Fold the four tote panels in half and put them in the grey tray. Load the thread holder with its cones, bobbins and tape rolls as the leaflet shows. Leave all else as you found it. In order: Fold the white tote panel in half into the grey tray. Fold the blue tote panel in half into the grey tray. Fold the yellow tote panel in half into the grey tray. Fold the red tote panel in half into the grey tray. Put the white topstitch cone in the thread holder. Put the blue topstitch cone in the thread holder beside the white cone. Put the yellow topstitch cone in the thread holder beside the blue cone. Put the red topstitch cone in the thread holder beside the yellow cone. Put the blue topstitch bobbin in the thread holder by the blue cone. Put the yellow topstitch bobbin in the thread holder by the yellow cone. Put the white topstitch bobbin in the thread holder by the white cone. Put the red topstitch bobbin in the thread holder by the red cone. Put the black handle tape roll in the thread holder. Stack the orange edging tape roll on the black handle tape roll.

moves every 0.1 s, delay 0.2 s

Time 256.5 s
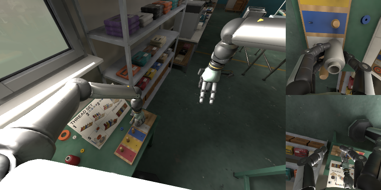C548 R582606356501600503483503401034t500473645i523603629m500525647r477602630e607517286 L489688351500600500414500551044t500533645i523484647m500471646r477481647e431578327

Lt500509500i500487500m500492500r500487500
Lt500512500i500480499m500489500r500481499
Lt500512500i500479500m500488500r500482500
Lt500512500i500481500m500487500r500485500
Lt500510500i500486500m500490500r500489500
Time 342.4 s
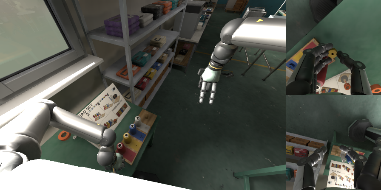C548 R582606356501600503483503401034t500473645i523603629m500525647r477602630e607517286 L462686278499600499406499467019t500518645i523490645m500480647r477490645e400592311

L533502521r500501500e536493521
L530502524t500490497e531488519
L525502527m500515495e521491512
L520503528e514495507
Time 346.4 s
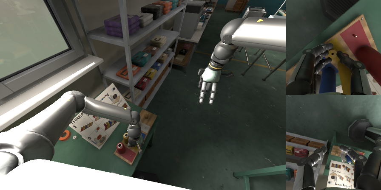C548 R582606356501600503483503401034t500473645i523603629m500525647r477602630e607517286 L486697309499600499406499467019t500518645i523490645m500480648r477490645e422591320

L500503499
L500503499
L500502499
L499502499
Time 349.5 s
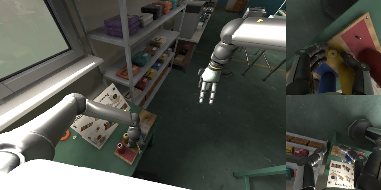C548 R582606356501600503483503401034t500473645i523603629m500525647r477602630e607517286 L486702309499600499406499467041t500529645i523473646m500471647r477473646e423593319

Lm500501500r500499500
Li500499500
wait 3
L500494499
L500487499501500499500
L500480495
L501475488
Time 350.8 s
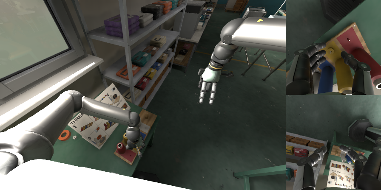C548 R582606356501600503483503401034t500473645i523603629m500525647r477602630e607517286 L485689301500600500406500467040t500530645i523472646m500471647r477472647e419590320

L476493464
L475495465
L472497468
L469499472
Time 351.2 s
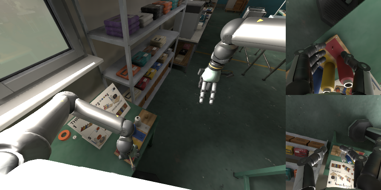C548 R582606356501600503483503401034t500473645i523603629m500525647r477602630e607517286 L475686286500600500406500467040t500530645i523472646m500472647r477472647e413591318

L464500476
L460500481
L458499485e451485476
L458499487
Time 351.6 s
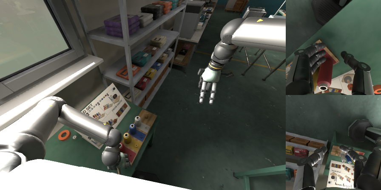C548 R582606356501600503483503401034t500473645i523603629m500525647r477602630e607517286 L460686276500600500406500467040t500530645i523472646m500472647r477472647e398590310

L459499491500498500500
L460500493500496500500
L460501495500495500500
L459502497500494500500
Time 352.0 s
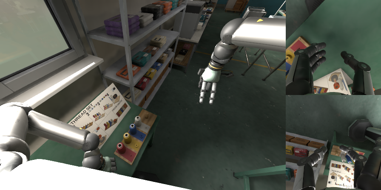C548 R582606356501600503483503401034t500473645i523603629m500525647r477602630e608517286 L442686272500600500407500464040t500530645i523472646m500472647r477472647e375581294

L459502499500494500500
L458502501500494500500
L458503504501494500500
L459503506501494500500
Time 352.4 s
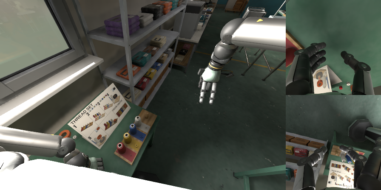C548 R582606357501600503483503401034t500473645i523603629m500525647r477602630e608517286 L423687272500600500410500456040t500530645i523472646m500472647r477472647e361568275

L460503509500493500500
L462503511500491500500
L462503513500490500500
L463503514500490500500
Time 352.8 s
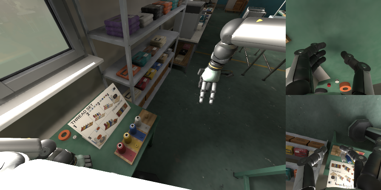C548 R582606357501600503483503401034t500473645i523603629m500525647r477602630e608517287 L405689277500600500416500446040t500530645i523472646m500472647r477472647e356559262

L462503516500489500500
L462503516501489500500
L463503516501489500500
L463504517500489501500
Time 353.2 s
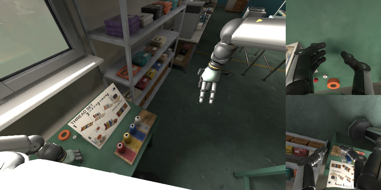C548 R582606357501600503483503401034t500473645i523603629m500525647r477602630e608517286 L388690284500600500426501433040t500530645i523472646m500472647r477472647e354555257

L465504518500489501500
L467504521500489500500
L469505525500489500500
L470506530500489501500
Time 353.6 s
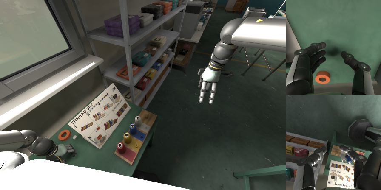C548 R582606357501600503483503401034t500473645i523603629m500525647r477602630e608517286 L372692293500600500438500421040t500530645i523472646m500472647r477472647e355555258

L475506536500489501500
L481506537500489500500
L490507537501490500500
L499507536500491501500
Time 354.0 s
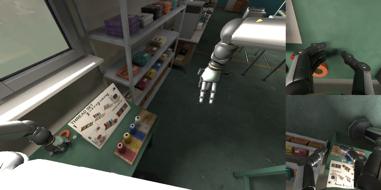C548 R582606357501600503483503401034t500473645i523603629m500525647r477602630e608517286 L361695308501600500453500412040t500530645i523472646m500472647r477472647e357560266

L507507535500493501500
L511507531500495501500e513513528
L510509523501497501500e512511524
L507510514
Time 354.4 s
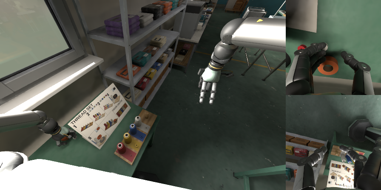C548 R582606356501600503483503401034t500473645i523603629m500525647r477602630e608517286 L363699323500600500463500407040t500530645i523472646m500472647r477472647e361566277

L504507504500499500500
hold
hold
hold
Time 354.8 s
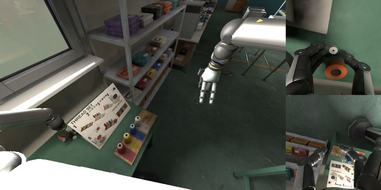C548 R582606356501600503483503401034t500473645i523603629m500525647r477602630e608517286 L365702327500600500465500406040t500530645i523472646m500472647r477472647e364569281

hold
hold
hold
L502498499
hold
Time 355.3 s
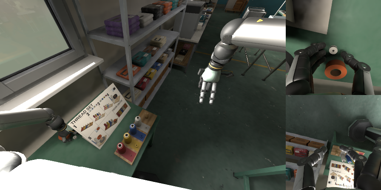C548 R582606356501600503483503401034t500473645i523603629m500525647r477602630e608517286 L365702327500600500465500407040t500530645i523472646m500472647r477472647e364569281

hold
hold
L500500499
L500502498
L500503498
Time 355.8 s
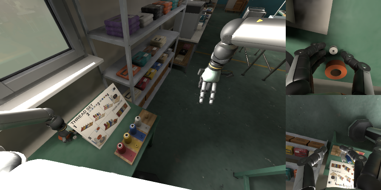C548 R582606356501600503483503401034t500473645i523603629m500525647r477602630e608517286 L365702327500600500465500407040t500530645i523472646m500472647r477472647e364569282

L500503498
L500503498
L500503499
L500503499
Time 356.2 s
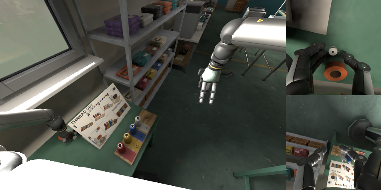C548 R582606356501600503483503401034t500473645i523603629m500525647r477602630e608517286 L365704327500600500464500407040t500530645i523472646m500472647r477472647e364570282

L501503499
L501503499
L501502499
L500502499
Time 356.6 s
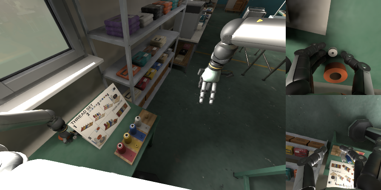C548 R582606356501600503483503401034t500473645i523603629m500525647r477602630e608517286 L365706327500600500464500407040t500530645i523472646m500472647r477472647e365572283

L500503499
L500498498
hold
L500499500
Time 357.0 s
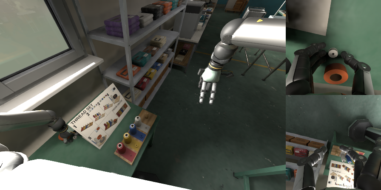C548 R582606357501600503483503401034t500473645i523603629m500525647r477602630e608517286 L364706327500600500464500407040t500530645i523472646m500472647r477472646e365572283

hold
hold
hold
Lt500497500i500502500m500503500r500502500
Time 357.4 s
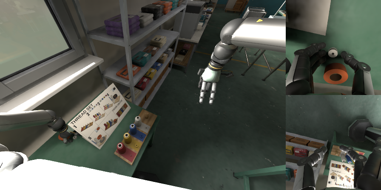C548 R582606356501600503483503401034t500473645i523603629m500525647r477602630e608517286 L365707327500600500464500407040t500530645i523472646m500472647r477472646e365572283

Lt500494500i500505500m500506500r500506500
Lt500490500i500509500m500509500r500509500
Lt500488500i500511500m500511500r500511500
Lt500492500i500507500m500507500r500507500
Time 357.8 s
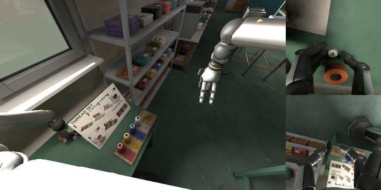C548 R582606356501600503483503401034t500473645i523603629m500525647r477602630e608517286 L364707327500600500464500407031t500525645i523476646m500477647r477477646e365572283

Lt500496499i500501500m500502500r500502500
Lt500494497i500501499m500504498r500502499
Lt500490495i500503498m500507497r500503498
Li500503499
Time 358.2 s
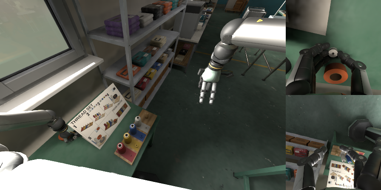C548 R582606356501600503483503401034t500473645i523603629m500525647r477602630e608517286 L364706327500600500465500407021t500519645i523482646m500480647r477483646e365572283

Lt500491497i500504499m500510497r500504499
hold
Lt500493498m500511497
hold
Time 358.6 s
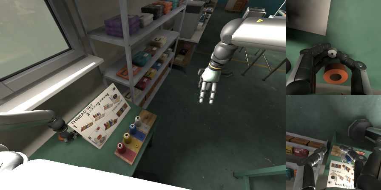C548 R582606356501600503483503401034t500473645i523603629m500525647r477602630e608517286 L364707327500600500464500407019t500516643i523486645m500479647r477487645e365572283

Lm500512497
hold
L501496499
L500489498
L499484495
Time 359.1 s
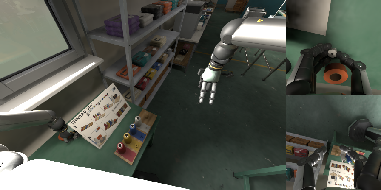C548 R582606356501600503483503401034t500473645i523603629m500525647r477602630e608517286 L365706327500600500464500407019t500516644i523487645m500479647r477488645e365572283

L498482488500502500500
L495483477500504500500
L493484466500505500500
L495486459500506500500
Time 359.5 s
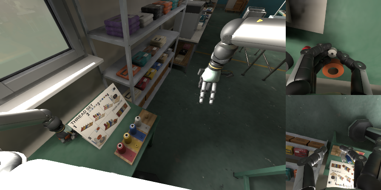C548 R582606356501600503483503401034t500473645i523603629m500525647r477602630e608517286 L363699321500600500462500408019t500516644i523487645m500479647r477488645e361566276

L502488459500508500500
L511490462499509500500
L519491464500510500500
L526492464500511500500
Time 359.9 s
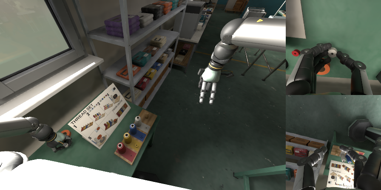C548 R582606357501600503483503401034t500473645i523603629m500525647r477602630e608517286 L363694305500600500451500413019t500516644i523487645m500479647r477488645e356559264

L530493466500511499500
L533493471500511499500t500493498m500513495
L534494475500511500500
L536495479500510500500
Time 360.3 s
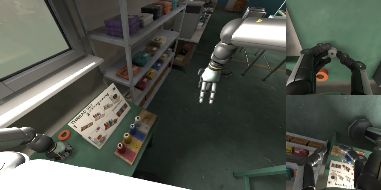C548 R582606357501600503483503401034t500473645i523603629m500525647r477602630e608518286 L376691291500600500437500422019t500516644i523487645m500479647r477488645e355554257

L538496481499510500500
L539496483500511500500
L539496484500511499500
L540496483500511499500
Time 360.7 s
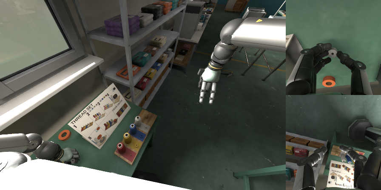C548 R582606357501600503483503401034t500473645i523603629m500525647r477602630e608518286 L392690282499600500425500433019t500517644i523487645m500480647r477488645e355555258

L539496484500511500500
L540496485500510500500
L540496488500509500500
L540497490500507500500e510521528
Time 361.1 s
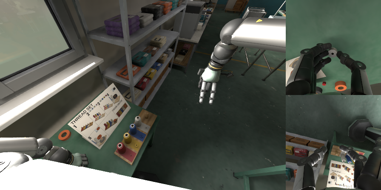C548 R582606357501600503483503401034t500473645i523603629m500525647r477602630e608518286 L409688276500600500415500447019t500517644i523487645m500480647r477488645e356561264

L542496491500507500500
L542496495500506500500
L543497495500506500500
L543496498500506500500
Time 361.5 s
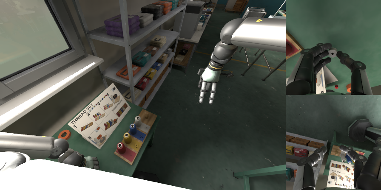C548 R582606357501600503483503401034t500473645i523603629m500525647r477602630e608517286 L427687272500600500410500456019t500517644i523487645m500480647r477488645e362571277

L542497501500506500500
L541498504500506500500e547529547
L539499505500505500500e550523544
L539499508500503500500e551520538
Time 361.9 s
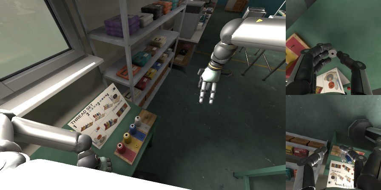C548 R582606357501600503483503401034t500473645i523603629m500525647r477602630e608517286 L445686273500600500407500464019t500517644i523487645m500480647r477488645e378585296

L538500511
L540500513
L539500516
L538499520e547496526
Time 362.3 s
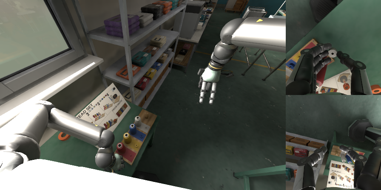C548 R582606356501600503483503401034t500473645i523603629m500525647r477602630e607517286 L462686277500600500406500467019t500517644i523487645m500480647r477488645e399592310

L535499523e541488525
L531500526e530490516
L525500528
L521500531
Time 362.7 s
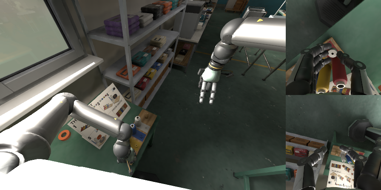C548 R582606356501600503483503401034t500473645i523603629m500525647r477602630e607517286 L478686288500600500406500467019t500517644i523487645m500480647r477488645e417590319

L520501533
L521501534
L521501536
L521502535
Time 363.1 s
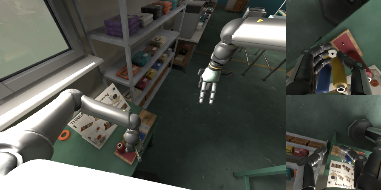C548 R582606356501600503483503401034t500473645i523603629m500525647r477602630e608517286 L488686302500600500406500467019t500517644i523487645m500480647r477488645e423588322

L521503535e521494506
L521503535501501500500
L519503534
L517505535
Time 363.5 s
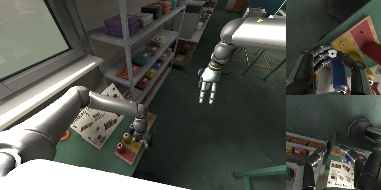C548 R582606356501600503483503401034t500473645i523603629m500525647r477602630e607517286 L497688318500600500406500467019t500517644i523487645m500480647r477488645e431586324

L515507536
L513508536
L511508533
L508507528
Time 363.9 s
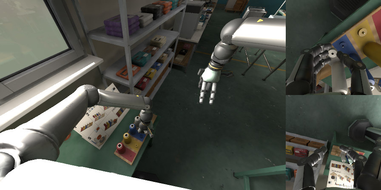C548 R582606356501600503483503401034t500473645i523603629m500525647r477602630e607517286 L505691334500600500405500467019t500517644i523487645m500480647r477488645e440586324

L506506521
L503504514
hold
L499500500
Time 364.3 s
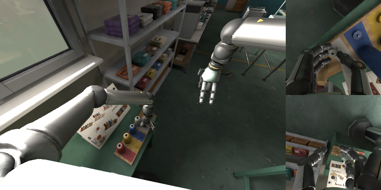C548 R582606356501600503483503401034t500473645i523603629m500525647r477602630e607517285 L508694344500600500405500467019t500517644i523487645m500480647r477488645e446586324

hold
L499499499
hold
hold
L498499499
